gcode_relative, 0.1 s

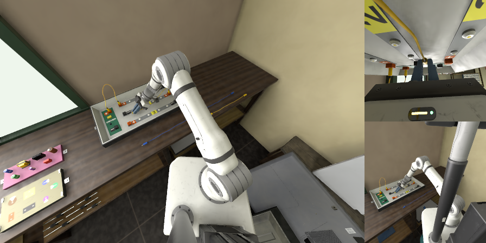R 475 497 26, -39 66 -64, -85 -52 -2, 11. Camera -7 154 686, 53 2 -85, 4 -100 0

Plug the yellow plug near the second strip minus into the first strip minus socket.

G91 G1 X5.6 Y-3.6 Z11.5 A-0.5 B-3.8 C0.3 S0.0
